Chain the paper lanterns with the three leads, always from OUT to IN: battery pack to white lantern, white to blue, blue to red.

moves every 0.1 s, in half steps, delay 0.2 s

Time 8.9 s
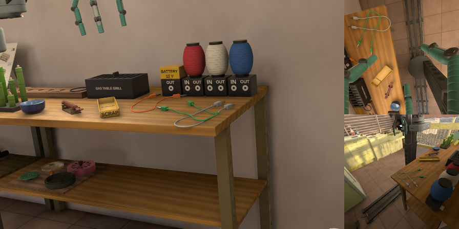C514 R447506557512599503508502400128e393401576

hold
B500497500
B500488500
B500476500
B500464500
B500454500
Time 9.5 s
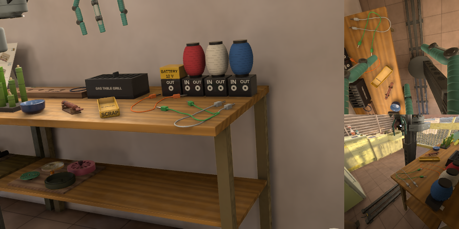C514 R449506556513599503508502400128e394401575

B500446500
B501440500
B501437500
B500435500
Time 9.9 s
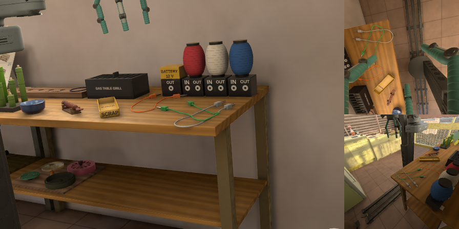C514 R468506546512599503508502400128e411401566

B500436500
B500439500
B500445500
B500452500
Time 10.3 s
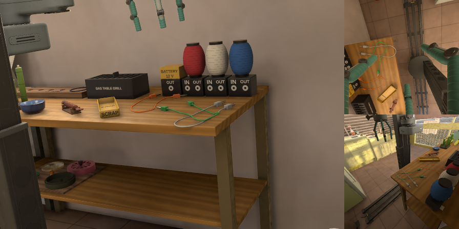C514 R493506532512599503508502400128e436401553

B500461501
B500472501
B500484500
hold
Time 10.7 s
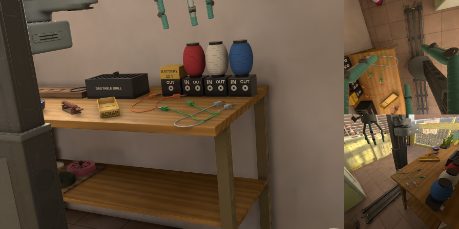C514 R511506523512599503508502400128e455401543

hold
hold
hold
hold
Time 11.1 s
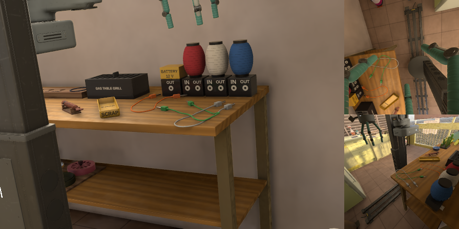C514 R512506522512599503508502400128e459401541

hold
hold
hold
R501500502
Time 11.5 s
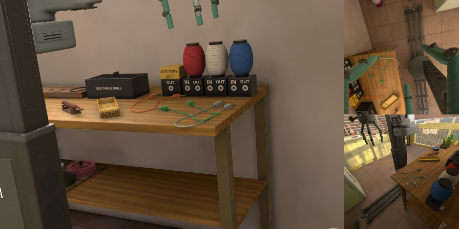C514 R513506522512599503508502400128e459401541

R504504505500494500500
R509506514499486498500
R516510522499480496500
R520514531499472496500
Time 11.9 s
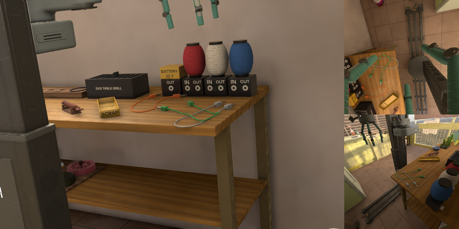C514 R513506523512599503511502401128e459401541

R525518540498464494500
R529520549495456493500
R530524559495448493500
R534528569495442491500
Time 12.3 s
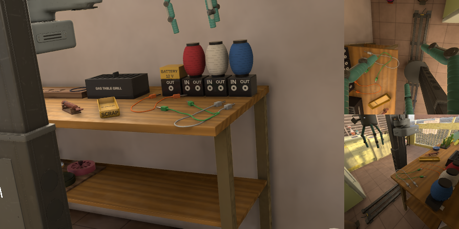C514 R518510530515599504534499406128e462402542

R534530577494438489500
R532532586493432488500
R526536595491426488500
R522540601489420487500
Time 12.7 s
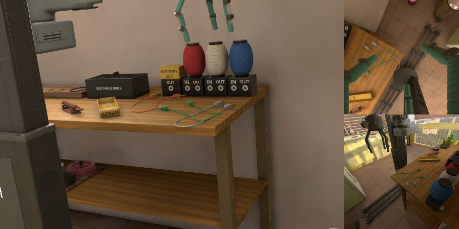C514 R526516546518598507572492431128e468404548

R518542608488416485500
R511542613488412483500
R501544614485408482500
R493546615482406481500
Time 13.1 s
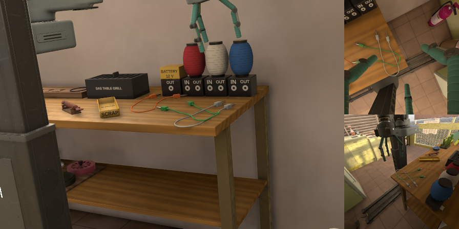C514 R530525569522597510597480487128e475408557

R484546614478404480500
R475548613475402479500
R468548612475400477500
R461546604470398477500e495530591
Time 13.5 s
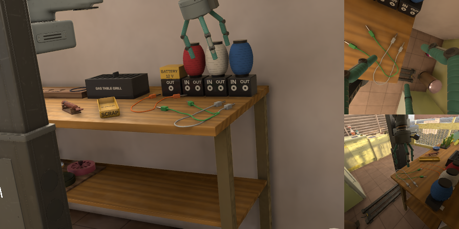C514 R529536593527596512576471558128e480414572

R454544596468398476500e486534590
R446548590461390474500e476536598
R442544585460392472500e467536595
R441538573460398472500e459536587
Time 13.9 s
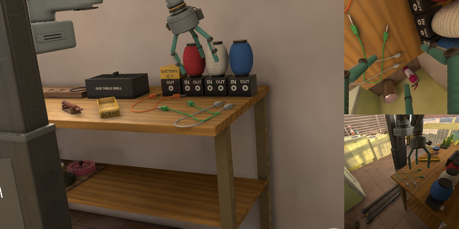C514 R520546615533594513509483598128e480420592

R441534560458400473500e454540583
R443530553456400472500e449538581
R443526548453402470500e442536579
R444522544453406470500e436538570
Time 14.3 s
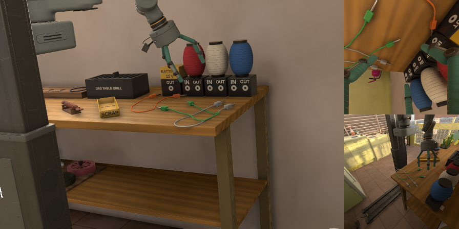C514 R507554630543590513437519575128e471429612

R445516537453410470500e432536563
R450510531454412468500
R453508528454416468500e429538549
R456504527456424467500e427532539
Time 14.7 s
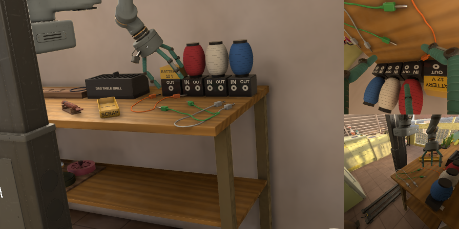C514 R495558640553583516415553505128e458437628

R460500523459428468500e431534534
R461498523460432468500e433530527
R464498519463440469500e435530521
R468496518466446472500e444526521
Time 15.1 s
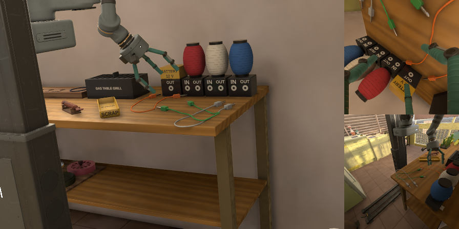C514 R486559645561576523446562443128e443445637

R472494517471452472500e448522515
R477496513474458475500
R478496510478466480500
R483494511483474483500
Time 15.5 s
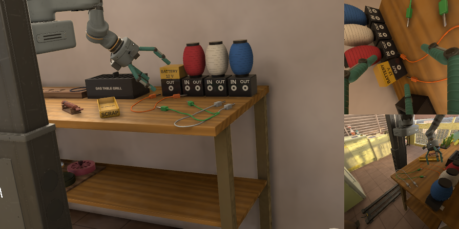C514 R479559649566568531488551415128e430450641

R486498507486480486500e472512500
R491498505490486491500e483508495
hold
R500500500500498500500
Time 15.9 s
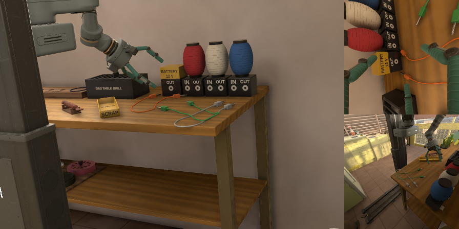C514 R475557651568565535510539409128e423453643

hold
hold
R503508508500504500460
R507516514500508500460
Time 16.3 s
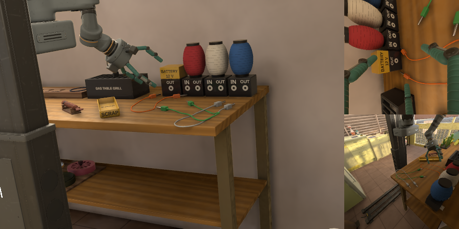C514 R475557651567564536512538408128e422454642

R508518516499512498460
R508516516501514497460
R506516517501514497460
R507518514500516500460
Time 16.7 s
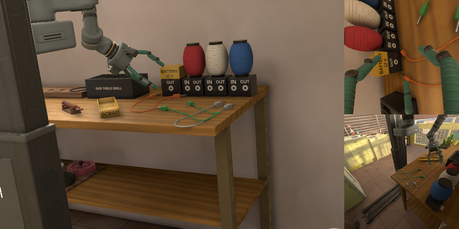C514 R477560654570564531507538408109e423456645

R508518516500518500460
R508516516501516497460
R506516517501516497460
R505516515502516499465
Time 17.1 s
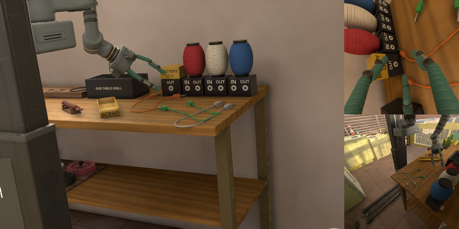C514 R478564658574563522495539408073e422459648

R507518514500514500500
R508518516500514500500
R505518515500512500500
R505514515502508499500
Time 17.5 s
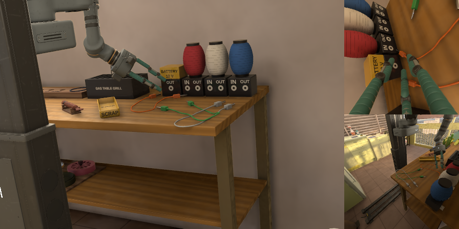C514 R480568661577562514485539409037e422463652

R503508509
hold
R500500500500500500500
hold
